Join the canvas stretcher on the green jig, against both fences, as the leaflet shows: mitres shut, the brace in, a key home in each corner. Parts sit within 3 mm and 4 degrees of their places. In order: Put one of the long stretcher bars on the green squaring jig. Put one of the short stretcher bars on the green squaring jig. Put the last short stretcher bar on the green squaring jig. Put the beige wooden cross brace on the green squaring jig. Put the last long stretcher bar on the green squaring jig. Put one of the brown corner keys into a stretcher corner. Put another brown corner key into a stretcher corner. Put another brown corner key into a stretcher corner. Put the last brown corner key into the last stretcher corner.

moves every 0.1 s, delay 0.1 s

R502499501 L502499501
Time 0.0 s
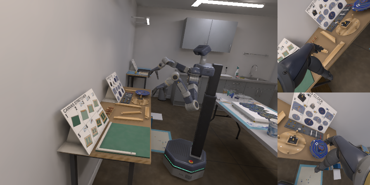C517 R549587676500600500408500538096t515488623i521606624m504606625r487607622l472604602e616547732 L556606568500600500592500462096t515512623i521394624m504394625r487393622l472396602e626614545

hold
Ri501500500r500489501l500498501 L501499500
Ri502500500m501500500r500458494l502476507 L501499500
Rm502500500r502436467l506446496
R501500500m502500500r503447447l507438468
Ri501500500r502475452l504460454
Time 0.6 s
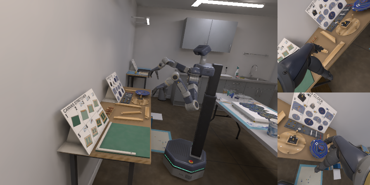C517 R550587676500600500408500538096t515488623i523605624m505606625r488565615l474579609e616547732 L556606568500600500592500462096t515512623i521394624m504394625r487393622l472396602e626614545

hold
Rl501500485
Rt500501500i500499500m500499500r500500498l501500494
R503502508500503500500t500509501i500488501m500491500l501500496 L503498495500497500500
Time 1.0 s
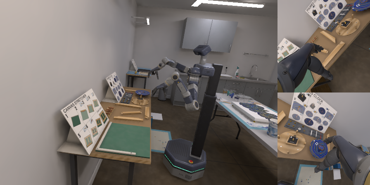C517 R549587676500600500408500538096t515488623i524605624m506606625r490540567l478539563e616547732 L556606568500600500592500462096t515512623i521394624m504394625r487393622l472396602e626614545

R504507520500508500500t500511501i500485501m500488500 L505497486500493500500
R505513536500514501500t500515501i500486500m500488500 L508495473500488501500
R505518549500520501500t500512500i500496500m500488500e511506520 L510493462500483501500
R506520556500523501500t500506500i500496500m500495500e513506521 L511492459500482500500
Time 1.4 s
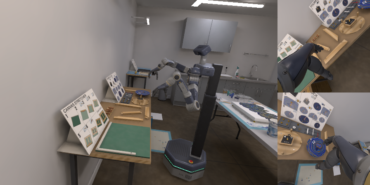C517 R550590684500600500413500549079t515499624i524591625m506595625r490540567l479539560e618549737 L558605561500600500596500471096t515512623i521394624m504394625r487393622l472396602e629614545

R507521558501523500500t500504500m500495500e513508520 L510492462499483500500
R507522558501523500500t500505500i500496500m500499500r500500499e512509518 L508494471499487500500
R506522559501524500500t500510500i500496500m500497500r500501498l500500498e512510517 L506496480500491500500
R506522559501524500500t500499500i500499500m500499500r500501500l501500500e511511515 L503498489500495500500
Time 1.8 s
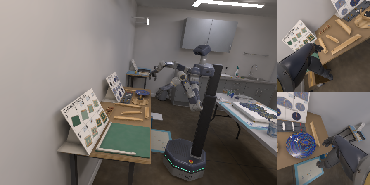C517 R551600709499600501435499576066t515507624i524587625m506588625r490540566l479539560e623552746 L562602546500600500600500496096t515512623i521394624m504394625r487393622l472396602e634612543

R506522559501524501500t500497500i500501500e510511513
R506522558501524501500r500500501l500500501e509512511
R506522558501524500500e506514508 L502499501
R507522558501524500500e503513505
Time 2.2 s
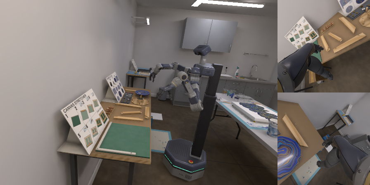C517 R552610735499600502466498594064t515507624i524586625m506587625r490541566l479539560e628557752 L563602543500600500600500500096t515512623i521394624m504394625r487393622l472396602e635612542

R507522558501524500500
R506520555501522500500
R505518549501520500500
R504514538501516501500
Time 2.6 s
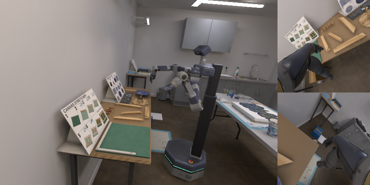C517 R553619760501600503501497600065t515507624i524587625m506587625r490540566l478539560e628563754 L563602543500600500600500500096t515512623i521394624m504394625r487393622l472396602e635612542

R504510526501510501500
R503505515500505500500
R502501506500502500500e496499497
Re497498498
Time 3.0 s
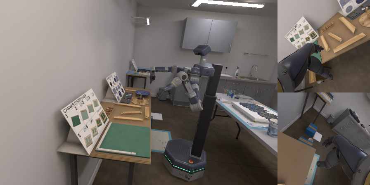C517 R554624772501600503518497598065t515507624i524587625m506587625r490540566l478539560e627567753 L563602543500600500600500500096t515512623i521394624m504394625r487393622l472396602e635612542

hold
hold
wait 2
R502499500 L502498501
hold
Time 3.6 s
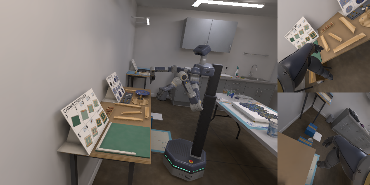C517 R554624772501600503519497598065t515507624i524587625m506587625r490540566l478539560e627566752 L563602543500600500600500500096t515512623i521394624m504394625r487393622l472396602e635612542

hold
R502499501
B503503502
B512510507
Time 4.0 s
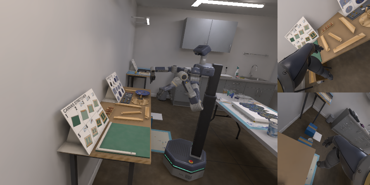C517 R554624773501600503519497598065t515507624i524587625m506587625r490540566l478539560e627566753 L563602543500600500600500500096t515512623i521394624m504394625r487393622l472396602e635612542

B524519513
B535527519
B541533523
B544537525
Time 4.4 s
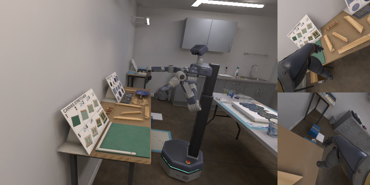C517 R535624763500600503514497599065t515507624i524587625m506587625r490540566l478539560e612566747 L554601534499600500600501504096t515512623i521394624m504394625r487393622l472396602e627612537

B543536524
B539532522
B531525518
B521517512
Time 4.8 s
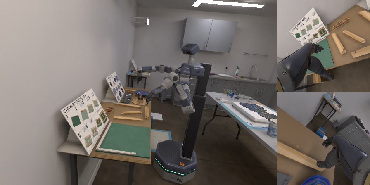C517 R503624744501600503507497600065t515507624i524587625m506587625r490540566l478539560e582566735 L539602517500600500599500512096t515512623i521394624m504394625r487393622l472396602e612612527

B509507505
hold
hold
hold
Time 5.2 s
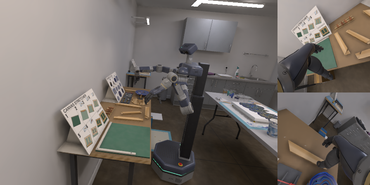C517 R498624741500600503506497600065t515507624i524587625m506587625r490540566l478539560e573566732 L537602515500600500599500513096t515512623i521394624m504394625r487393622l472396602e608612523

R498501498
hold
hold
hold
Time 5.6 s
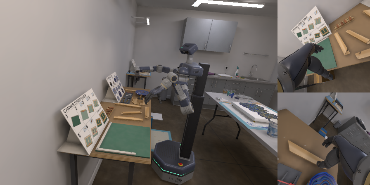C517 R498624741500600503506497600065t515507624i524587625m506587625r490540566l478539560e573566731 L536602515500600500599500513096t515512623i521394624m504394625r487393622l472396602e608612523

hold
hold
R500511500
R499523500
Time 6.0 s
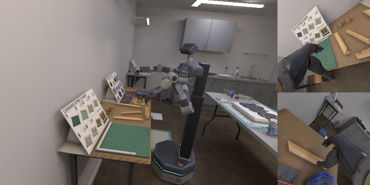C517 R498624741500600503506497600065t515507624i524587625m506587625r490540566l478539560e573566731 L537602515500600500599500513096t515512623i521394624m504394625r487393622l472396602e608612523

R499533500
R499535501
R501528500
R501517500
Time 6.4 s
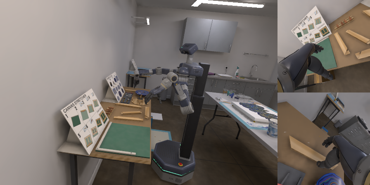C517 R497639741501600503506497600065t515507624i524587625m506587625r490540566l478539560e572574729 L537602515500600500599500513096t515512623i521394624m504394625r487393622l472396602e608612523

R501508500
hold
hold
R502500501
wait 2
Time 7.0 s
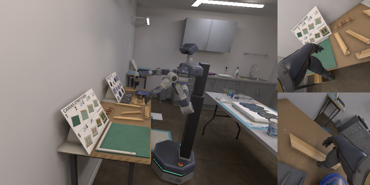C517 R497642741500600503506497600065t515507624i524587625m506587625r490540566l478539560e572577728 L537602515500600500599500513096t515512623i521394624m504394625r487393622l472396602e608612523

R501500500
hold
R501501500
R503509500e498501498
R505517500
R504518501
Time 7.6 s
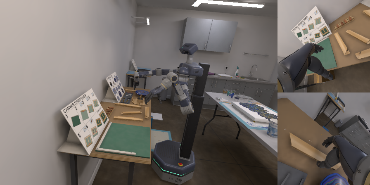C517 R498644741500600503506497600065t515507624i524587625m506587625r490540566l478539560e572577728 L537602515500600500599500513096t515512623i521394624m504394625r487393622l472396602e608612523

R503515501
R501508501
R501502500
hold
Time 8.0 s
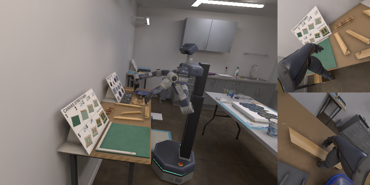C517 R498650741500600503506497600065t515507624i524587625m506587625r490540566l478539560e572580727 L537602515500600500599500513096t515512623i521394624m504394625r487393622l472396602e608612523

hold
hold
R501501501
R501503501
R502503501
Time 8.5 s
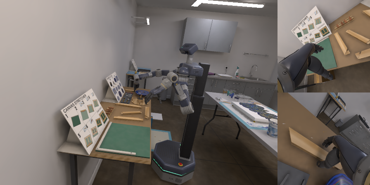C517 R498651741500600503506497600065t515507624i524587625m506587625r490540566l478539560e572580727 L537602515500600500599500513096t515512623i521394624m504394625r487393622l472396602e608612523

R502503500
R501503500
R501504500
R501504500
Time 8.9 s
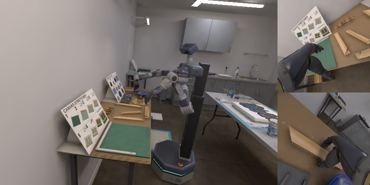C517 R498652741500600503506497600065t515507624i524587625m506587625r490540566l478539560e572581727 L537602515500600500599500513096t515512623i521394624m504394625r487393622l472396602e608612523

R501500500
hold
hold
hold
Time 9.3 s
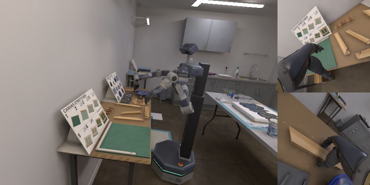C517 R498652741500600503506497600065t515507624i524587625m506587625r490540566l478539560e572581727 L537602515500600500599500513096t515512623i521394624m504394625r487393622l472396602e608612523

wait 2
R502496501t500502500i500498500m500498500
R502493501501499501500t500511500i500490500m500490500
Rt500512500i500488500m500488500
R502498501t500512500i500488500m500488500
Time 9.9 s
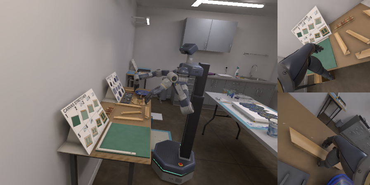C517 R498651741499600504505496600055t515512624i524581625m506582626r490540566l478539560e572581728 L537602515500600500599500513096t515512623i521394624m504394625r487393622l472396602e608612523

Rt500510500i500489500m500489500
Rt500497500i500495500m500495500
Rt500498500i500499500m500499500
Rt501515496i499494498m500494497r500500498l501500499
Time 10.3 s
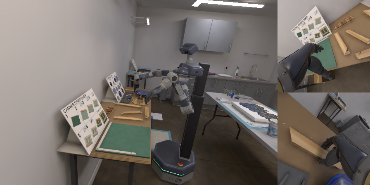C517 R498651741499600504505496600039t515518625i524571626m506571626r490540566l478539560e572580728 L537602515500600500599500513096t515512623i521394624m504394625r487393622l472396602e608612523

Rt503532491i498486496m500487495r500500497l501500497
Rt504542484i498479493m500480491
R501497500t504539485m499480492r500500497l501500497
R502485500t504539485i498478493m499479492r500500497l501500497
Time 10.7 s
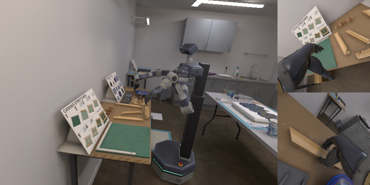C517 R498651741499600504505496600034t515522624i524570625m507570625r490540563l479539557e572581728 L537602515500600500599500513096t515512623i521394624m504394625r487393622l472396602e608612523

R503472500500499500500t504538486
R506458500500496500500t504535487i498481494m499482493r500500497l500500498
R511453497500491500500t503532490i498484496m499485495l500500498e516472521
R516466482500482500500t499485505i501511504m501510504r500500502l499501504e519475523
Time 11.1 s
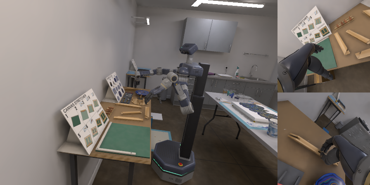C517 R500637741499600504500496600000t517547616i522556621m505555619r490540560l479539554e574575732 L537602515500600500599500513096t515512623i521394624m504394625r487393622l472396602e608612523

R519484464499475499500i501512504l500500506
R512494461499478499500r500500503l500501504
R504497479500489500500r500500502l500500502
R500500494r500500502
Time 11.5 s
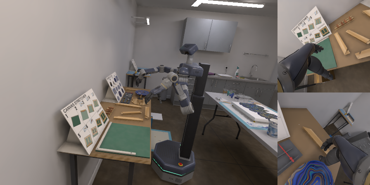C517 R506630728498600504471496596026t515527624i523568625m507568625r490540563l478540559e581568740 L537602515500600500599500513096t515512623i521394624m504394625r487393622l472396602e608612523

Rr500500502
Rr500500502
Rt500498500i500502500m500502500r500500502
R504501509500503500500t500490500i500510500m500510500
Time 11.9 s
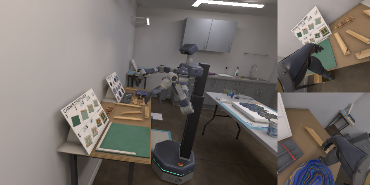C517 R505630728498600504470496595028t515525624i523568625m507569625r490540565l478539559e581568740 L537602515500600500599500513096t515512623i521394624m504394625r487393622l472396602e608612523

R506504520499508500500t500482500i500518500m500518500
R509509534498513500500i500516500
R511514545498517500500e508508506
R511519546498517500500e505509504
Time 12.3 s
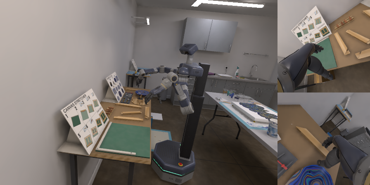C517 R508633738499600502484498599061t515509624i524585625m507585625r490540566l478539559e583570742 L537602515500600500599500513096t515512623i521394624m504394625r487393622l472396602e608612523

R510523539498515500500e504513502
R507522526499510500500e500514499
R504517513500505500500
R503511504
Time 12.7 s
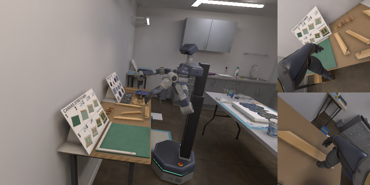C517 R510642753500600500503500600065t515507624i524586625m507587625r490540566l478539559e585575743 L537602515500600500599500513096t515512623i521394624m504394625r487393622l472396602e608612523

R502504501
hold
R501500500
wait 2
R502509499t500503500i500498500m500498500
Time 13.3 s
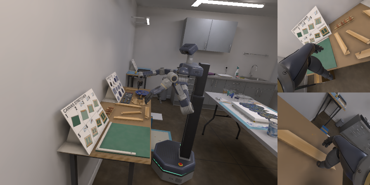C517 R511644753500600500504500600065t515507624i524586625m507587625r490540566l478539559e585576743 L537602515500600500599500513096t515512623i521394624m504394625r487393622l472396602e608612523

R502518498500501500500t500511500i500489500m500490500
R502517499t500513500i500487500m500488500
R501511500t500512500i500488500m500488500
R501506500t500510500m500489500
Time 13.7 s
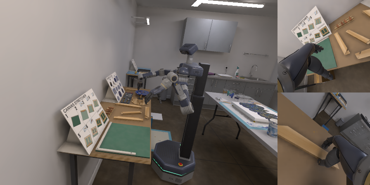C517 R511651753500600500505500600045t515517624i524576625m507577625r490540566l478539559e585580742 L537602515500600500599500513096t515512623i521394624m504394625r487393622l472396602e608612523

Rt500496500i500495500m500496500
R502500500t500498500i500499500m499500500
Rt501515497i499493499m499494498r500500498l501500499
Rt503532491i499486496m499487495r500500497l501500498
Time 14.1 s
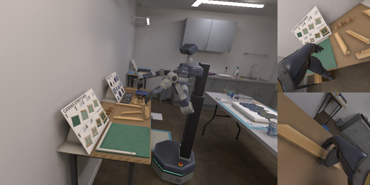C517 R511652753500600500505500600040t515517625i524571625m506572625r490540566l478539559e584581742 L537602515500600500599500513096t515512623i521394624m504394625r487393622l472396602e608612523

Rt504542484i498479494m499481493
Ri498479493m499480492r500500497l501500497
Rt504539485i497478493m499479492r500500497
Rt504537486i497479494m500480493l500500498
Rt503534488i498481495m500482494r500500497l500500498
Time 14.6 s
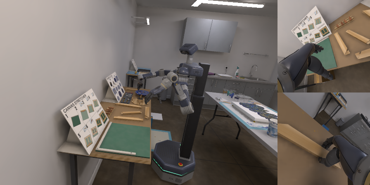C517 R511652753500600500505500600034t515522624i524571625m505571625r490540562l479540556e585581742 L537602515500600500599500513096t515512623i521394624m504394625r487393622l472396602e608612523

Rt503530490i499484496m500486495l500500498
Rt502526493i499487497m500488496r500500497l500501498
Rt501522494i499488497m500489496l500501498
Rt501519495i499490498m500491497r500501498l500501498
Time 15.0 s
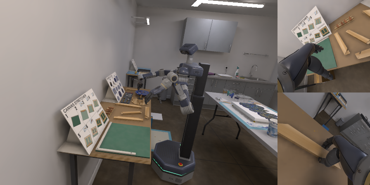C517 R511652753500600500505500600034t515521624i523571625m506571625r491540559l479540553e585581742 L537602515500600500599500513096t515512623i521394624m504394625r487393622l472396602e608612523

Rt501518496
Rl500501499
R501498500t501522494i499488497m500489496r499501499l500501499
R501491500t502525493i499487496m500488496
R501481500t502526493r499501499e502488503
R502470500t502528492i498486497m499487496r500502499e501482504
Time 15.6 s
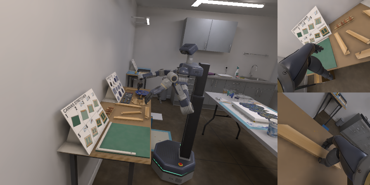C517 R511650752500600500505500600035t515521624i524570625m507570625r490541557l478542551e585580742 L537602515500600500599500513096t515512623i521394624m504394625r487393622l472396602e608612523

R503463498499500500500t502529491i498486496e504481505
R506460491497500500500m499486495e506480506
R509461485496500501500e506482506
R513466476494500501500e508485507
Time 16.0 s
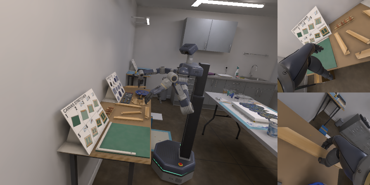C517 R512636751500600498504502600034t515521624i524570625m506570625r490543556l478542551e586572744 L537602515500600500599500513096t515512623i521394624m504394625r487393622l472396602e608612523

R517473470493500500500t502527493m500487496e510487506
R520479465492500500500
R521483463491500501500t502525493i499487497m499488496
R520484463490500501500t502524493i499488497m499489496e509491505
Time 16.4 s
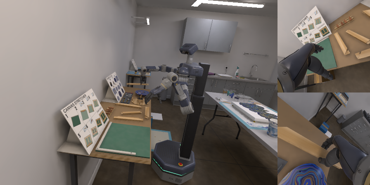C517 R519623738499599489504511599034t515521624i524570625m507570625r490543556l478542551e591566748 L537602515500600500599500513096t515512623i521394624m504394625r487393622l472396602e608612523

R520486466491500500500t502523494i499489497m499490497e507484503
R515490474493500500500e503483500
R510494483495500500500t502524494i498488497m500489497e503486500
R505496492e501489499
